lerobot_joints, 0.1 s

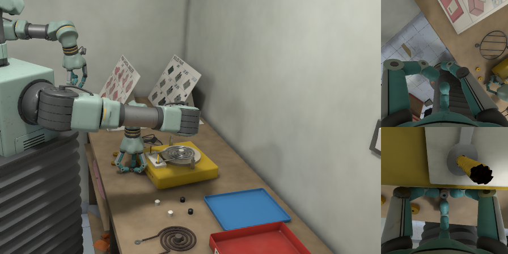R joints 78 38 -101 115 -135 93 22, 421 -163 6, 0 -1 -100, -87 -50 0, 24, tips 0 -20 132, 17 10 132, -17 10 132. L joints 105 44 -95 106 -123 102 -14, 536 217 239, 26 0 -97, 68 -71 18, 10, tips 0 -1 147, 16 -9 108, -17 -9 108. Torso joints 357. Base. Camera -585 -945 756, 81 44 -40, 50 -86 8
{"right_j1.pos": 78.2, "right_j2.pos": 38.5, "right_j3.pos": -101.0, "right_j4.pos": 114.9, "right_j5.pos": -134.6, "right_j6.pos": 92.8, "right_j7.pos": 21.5, "right_grip.pos": 17, "right_thumb_x.pos": 0.0, "right_thumb_y.pos": -20.0, "right_thumb_z.pos": 131.9, "right_index_x.pos": 16.9, "right_index_y.pos": 10.3, "right_index_z.pos": 131.7, "right_middle_x.pos": -17.2, "right_middle_y.pos": 9.9, "right_middle_z.pos": 132.0, "left_j1.pos": 105.4, "left_j2.pos": 43.9, "left_j3.pos": -95.4, "left_j4.pos": 106.4, "left_j5.pos": -123.1, "left_j6.pos": 102.3, "left_j7.pos": -14.2, "left_grip.pos": 7, "left_thumb_x.pos": 0.0, "left_thumb_y.pos": -0.5, "left_thumb_z.pos": 146.7, "left_index_x.pos": 16.3, "left_index_y.pos": -9.5, "left_index_z.pos": 108.5, "left_middle_x.pos": -16.8, "left_middle_y.pos": -9.4, "left_middle_z.pos": 107.9, "t1.pos": 357.3, "forward.pos": 0.0, "left.pos": 0.0, "turn_left.pos": 0.0}

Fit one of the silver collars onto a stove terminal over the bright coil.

{"right_j1.pos": 77.4, "right_j2.pos": 38.4, "right_j3.pos": -101.2, "right_j4.pos": 114.2, "right_j5.pos": -135.1, "right_j6.pos": 92.1, "right_j7.pos": 21.4, "right_grip.pos": 17, "right_thumb_x.pos": 0.0, "right_thumb_y.pos": -20.4, "right_thumb_z.pos": 132.8, "right_index_x.pos": 17.9, "right_index_y.pos": 10.3, "right_index_z.pos": 132.6, "right_middle_x.pos": -17.3, "right_middle_y.pos": 9.9, "right_middle_z.pos": 132.9, "left_j1.pos": 105.3, "left_j2.pos": 43.9, "left_j3.pos": -95.4, "left_j4.pos": 106.3, "left_j5.pos": -123.0, "left_j6.pos": 102.3, "left_j7.pos": -14.2, "left_grip.pos": 7, "left_thumb_x.pos": 0.0, "left_thumb_y.pos": -0.6, "left_thumb_z.pos": 146.5, "left_index_x.pos": 16.2, "left_index_y.pos": -9.5, "left_index_z.pos": 108.8, "left_middle_x.pos": -16.9, "left_middle_y.pos": -9.4, "left_middle_z.pos": 107.8, "t1.pos": 357.3, "forward.pos": 0.0, "left.pos": 0.0, "turn_left.pos": 0.0}
